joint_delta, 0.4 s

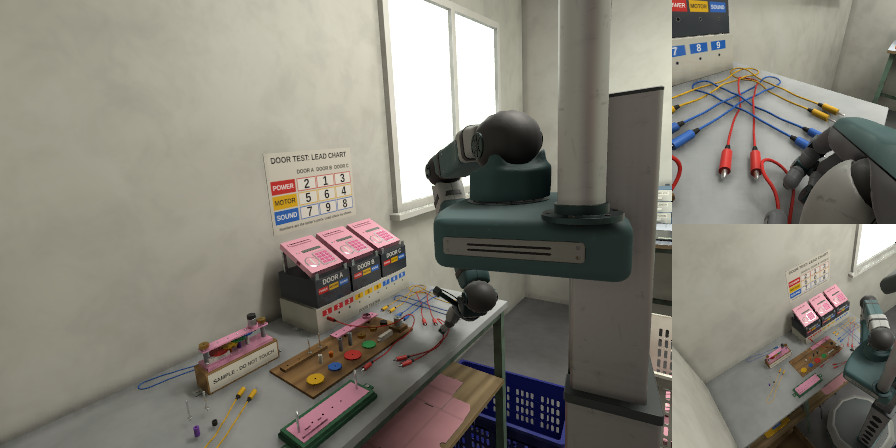R joints 52 93 127 -90 48, 277 -219 14, 57 0 -82, 3 -100 2, 12, tips 18 28 106, 17 67 107, 6 44 74. Torso joints 824. Camera -76 733 527, 58 -79 -18, -81 -57 -10

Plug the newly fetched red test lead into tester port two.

R505477524498500501t500500500i500500500m500500500
